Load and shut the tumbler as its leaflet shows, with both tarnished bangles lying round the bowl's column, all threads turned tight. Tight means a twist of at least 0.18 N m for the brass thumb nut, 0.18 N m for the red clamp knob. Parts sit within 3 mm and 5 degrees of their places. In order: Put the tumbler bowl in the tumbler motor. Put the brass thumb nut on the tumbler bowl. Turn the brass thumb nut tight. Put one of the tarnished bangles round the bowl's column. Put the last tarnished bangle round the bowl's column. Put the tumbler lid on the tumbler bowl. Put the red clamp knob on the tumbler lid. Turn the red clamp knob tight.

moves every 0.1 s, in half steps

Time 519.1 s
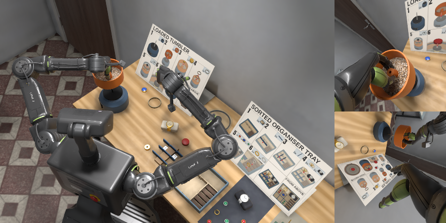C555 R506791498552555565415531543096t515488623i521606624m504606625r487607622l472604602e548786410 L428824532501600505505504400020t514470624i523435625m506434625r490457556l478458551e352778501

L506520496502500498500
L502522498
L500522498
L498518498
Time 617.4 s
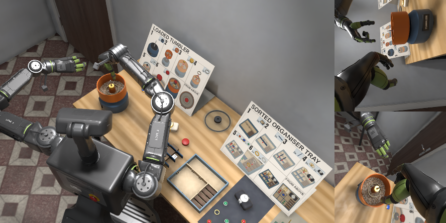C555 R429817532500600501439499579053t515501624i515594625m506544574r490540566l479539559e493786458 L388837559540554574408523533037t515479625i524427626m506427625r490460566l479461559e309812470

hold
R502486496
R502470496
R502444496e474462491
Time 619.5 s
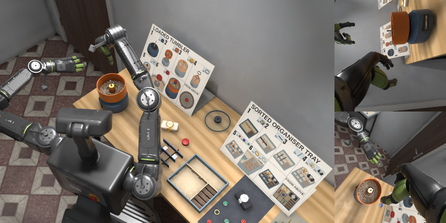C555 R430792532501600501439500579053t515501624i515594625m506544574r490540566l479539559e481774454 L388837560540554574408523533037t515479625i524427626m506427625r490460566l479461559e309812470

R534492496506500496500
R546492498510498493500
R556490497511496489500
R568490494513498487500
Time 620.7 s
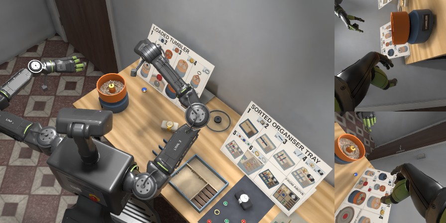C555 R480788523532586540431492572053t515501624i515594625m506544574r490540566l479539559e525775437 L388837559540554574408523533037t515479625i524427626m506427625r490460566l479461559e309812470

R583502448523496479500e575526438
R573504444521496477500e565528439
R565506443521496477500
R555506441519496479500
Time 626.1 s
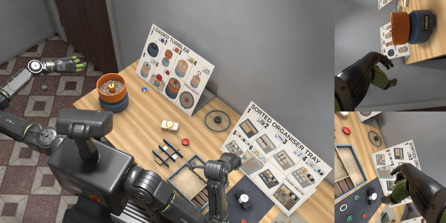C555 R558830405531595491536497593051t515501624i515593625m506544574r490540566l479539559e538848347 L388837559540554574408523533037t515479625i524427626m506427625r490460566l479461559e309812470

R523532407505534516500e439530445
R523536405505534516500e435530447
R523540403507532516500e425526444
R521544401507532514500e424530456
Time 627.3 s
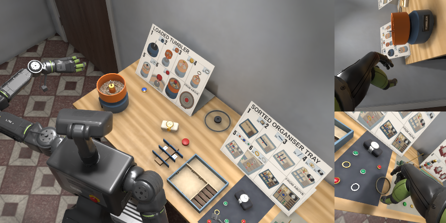C555 R569867354500600500583500556051t515501624i515593625m506544574r490540566l479539559e494867330 L388837559540554574408523533037t515479625i524427626m506427625r490460566l479461559e309812470

R502526500502504500500
hold
hold
hold
hold
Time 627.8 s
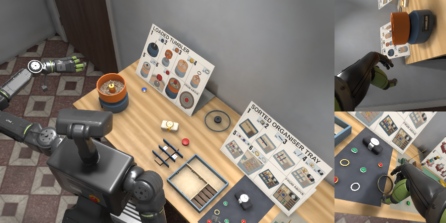C555 R569870353500600501584499554051t515501624i515593625m506544574r490540566l479539559e492868331 L388837559540554574408523533037t515479625i524427626m506427625r490460566l479461559e309812470

hold
R502500504
R502500506
hold
hold
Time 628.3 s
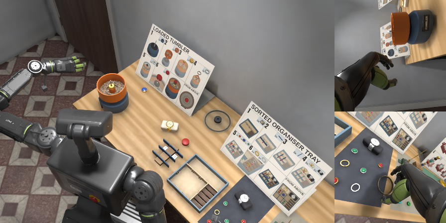C555 R569870354500600501584499554051t515501624i515593625m506544574r490540566l479539559e492868331 L388837559540554574408523533037t515479625i524427626m506427625r490460566l479461559e309812470

R506506504
R510514505498502500500
R508522506
R504524504
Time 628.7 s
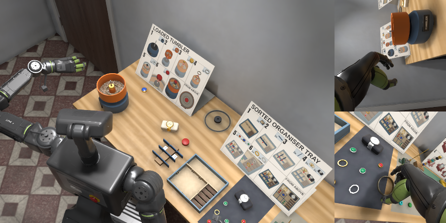C555 R570873355500600500585500553051t515501624i515593625m506544574r490540566l479539559e492869332 L388837559540554574408523533037t515479625i524427626m506427625r490460566l479461559e309812470

R504520502
R502516502
hold
R500504500
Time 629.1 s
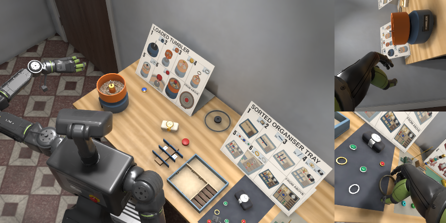C555 R571876355501600500585499553052t515501624i515593625m506544574r490540566l479539559e491870332 L388837559540554574408523533037t515479625i524427626m506427625r490460566l479461559e309812470

hold
hold
Ri501499500
R504502498t500506500i501493500
Rt500512500i500487500
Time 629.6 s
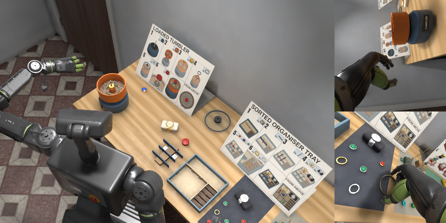C555 R571876355501600500585499553050t515503624i515593625m506544574r490540566l479539559e490870333 L388837559540554574408523533037t515479625i524427626m506427625r490460566l479461559e309812470

Rt500512500i500486501
R500504500t500503500i500494501
Rt500503500i501493500m500500497r500500497l500500498
Ri501493500l501500497
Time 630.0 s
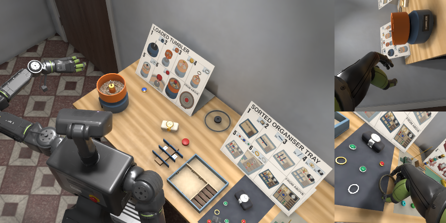C555 R571876355501600500585499553043t515508624i515588625m506544572r490540564l479539558e490870333 L388837559540554574408523533037t515479625i524427626m506427625r490460566l479461559e309812470

Rt500504500m500500497r500500497
Rt500505500i501492500m500500497r500500497l501501497
Rm500500497
Rm500500497r500501498
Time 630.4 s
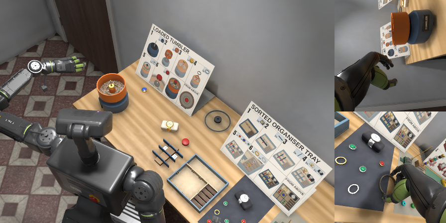C555 R571876355501600500585499553043t515508624i515588625m506544569r491540561l479540555e490870333 L388837559540554574408523533037t515479625i524427626m506427625r490460566l479461559e309812470

Rm500500497r499501498l500501499
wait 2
R500502500
R500500500
R500494500
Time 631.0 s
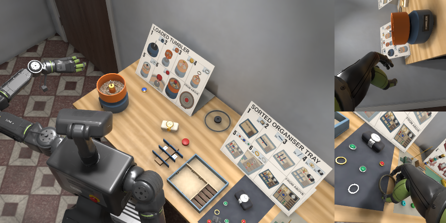C555 R571876354501600500585499553042t515508624i515587625m506544566r490541559l479541554e491870332 L388837559540554574408523533037t515479625i524427626m506427625r490460566l479461559e309812470

R500482500
R502466502
R502444502e525472479
R504424500e528450460
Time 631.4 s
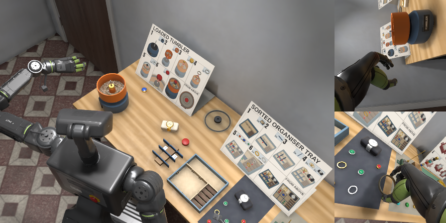C555 R571867354500600500585500553043t515507624i516587625m506544566r490541559l479541554e494867330 L388837559540554574408523533037t515479625i524427626m506427625r490460566l479461559e309812470

R502416502e534446462
R502414502e541450472
R502414502e534442468
R502420502500500500500e528440468
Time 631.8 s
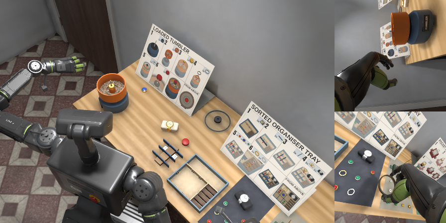C555 R571849354500600500584500554043t515507624i516587625m506544566r490541559l479541554e501855322 L388837559540554574408523533037t515479625i524427626m506427625r490460566l479461559e309812470

R502436502
R502458502
R502478502
hold
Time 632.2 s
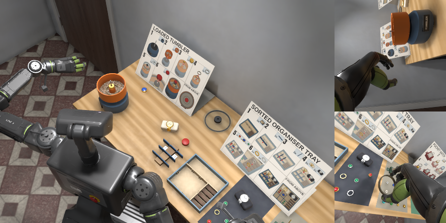C555 R571841354500600500584500554043t515507624i516587625m506544566r490541559l479541554e506848320 L388837559540554574408523533037t515479625i524427626m506427625r490460566l479461559e309813470

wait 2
R502500504500498500500t501506500i499494500r500501499l500500499
R505500516498490498500
R510498538494474492500
R515498563489456487500
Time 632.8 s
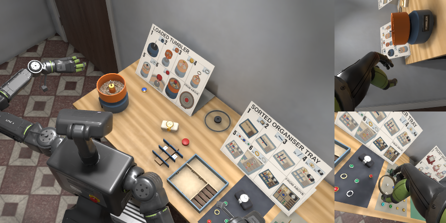C555 R572841358503600498579499561043t516507624i514587625m506544566r490542559l478541553e508848321 L388837559540554574408523533037t515479625i524427626m506427625r490460566l479461559e309813470

R516496585485442481500
R516492605485428473500
R510488622488418467500
R503484630492412460500
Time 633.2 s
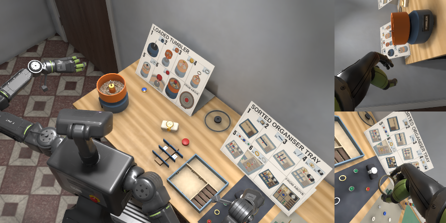C555 R575840379525597494539496592043t516507624i514587625m506544566r490542559l478541553e517846324 L388837559540554574408523533037t515479625i524427626m506427625r490460566l479461559e309813470

R493480635500410456500
R485474635508412454500e538496528
R477470627514416457500e533496526
R470468620520422461500t499506500i501494501e531498526
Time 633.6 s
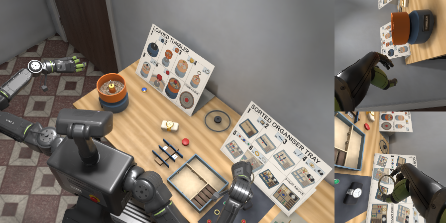C555 R572834408551583521473492596043t516507625i514587625m506544566r490542559l478541553e526844331 L388837559540554574408523533037t515479625i524427626m506427625r490460566l479461559e309812470

R466468610524430465500e530500528
R463468596524440471500e527498527
R464470582525450479500e525494523
R469476564521460485500e521494519
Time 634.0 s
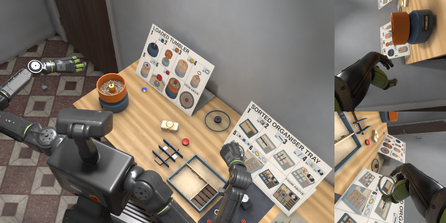C555 R564827430550565557432488572043t515507624i515587626m506544566r490542559l478541553e532843336 L388837559540554574408523533037t515479625i524427626m506427625r490460566l479461559e309812470

R478482543516472491500e515496513
R487488525510484495500
R495494510
hold
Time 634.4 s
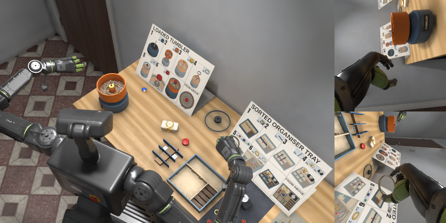C555 R561824437544558568422487562043t515507624i515587626m506544566r490542559l478541553e534842338 L388837559540554574408523533037t515479625i524427626m506427625r490460566l479461559e309812470

hold
R500500500
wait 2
Re500508506
Re503524520
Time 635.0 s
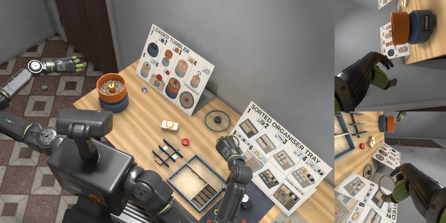C555 R561824436544558568422486562043t515507624i515587626m506544566r490542559l478541553e534843338 L388837559540554574408523533037t515479625i524427626m506427625r490460566l479461559e309812470

Re504534530
R500500502e506536536
Re504536540
Re504536542
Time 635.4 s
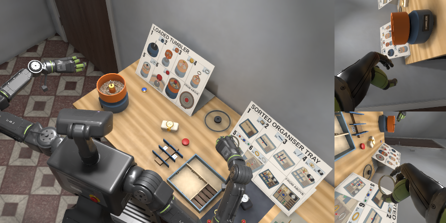C555 R561824436544558568422487562043t515507624i515587626m506544566r490542559l478541553e535851346 L388837559540554574408523533037t515479625i524427626m506427625r490460566l479461559e309812470

R500498502e504534546
Re505534550
R500498502e505532552
Re503530556
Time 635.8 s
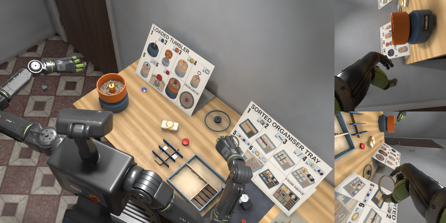C555 R561824437544558568423487562043t515507624i515587626m506544566r490542559l478541553e536858356 L388837559540554574408523533037t515479625i524427626m506427625r490460566l479461559e309812470

Re503528558
R498500502e501524562
R498500502e501520558
R489498511498500502500e501506528
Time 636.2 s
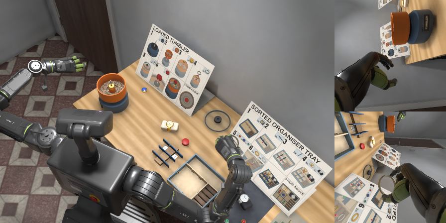C555 R561824437545558568423487562043t515507624i515587626m506544566r490542559l478541553e536863369 L388837559540554574408523533037t515479625i524427626m506427625r490460566l479461559e309812470

R473498521496500502500e504496504
R448496537492502504500
R427494554490504507500
R415494565490506507500
